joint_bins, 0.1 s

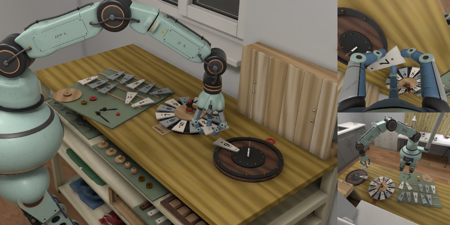R joints 42 57 62 2 60 -147, 473 -431 132, -4 2 -100, -24 97 3, 39, tips 0 -28 146, 22 13 146, -25 14 146. Torso joints 318. Base. Camera -423 -1383 974, 52 68 -51, 80 -61 0

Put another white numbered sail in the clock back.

131 141 110 128 132 127 43 128 128 128 128 128 128 128 128 128 128 128 128 128
